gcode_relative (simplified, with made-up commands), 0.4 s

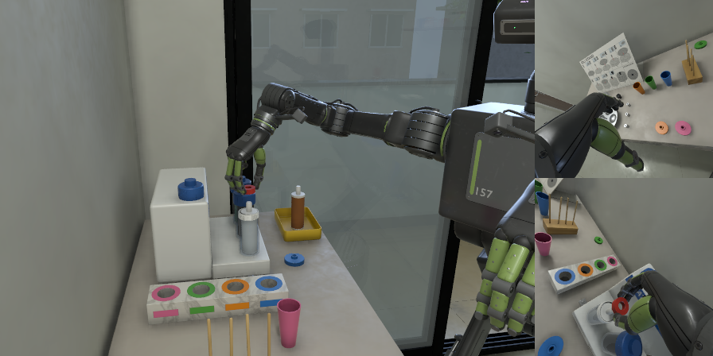R 380 -464 215, -1 0 -100, 100 0 -1, 27, tips 15 25 124, 24 66 125, 7 67 125, -10 42 56, -22 42 51. L 450 157 276, 0 0 -100, -100 0 0, 96, tips 15 12 123, 21 -106 124, 4 -106 125, -13 -107 122, -28 -104 102. Base. Camera 925 315 553, -58 -75 -32, -79 61 0

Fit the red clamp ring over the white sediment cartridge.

T1 G91 G1 X-2.1 Y-0.8 Z-23.2 A0.0 B0.0 C0.0 S12.0
